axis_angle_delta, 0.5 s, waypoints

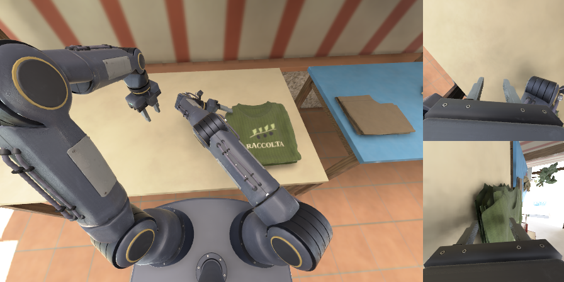R 593 -67 70, 6 -89 -46, 3 -46 89, 70. L 472 236 222, 0 0 -100, 86 -52 0, 44. Base. Camera 42 2 733, 52 0 -86, 1 -100 0

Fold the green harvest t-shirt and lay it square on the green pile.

right position: 0.0 -1.1 -0.5; rotation: -0.02 0.89 0.45 0.1
left position: 0.0 0.0 0.0
base: 0.0 0.0 0.0
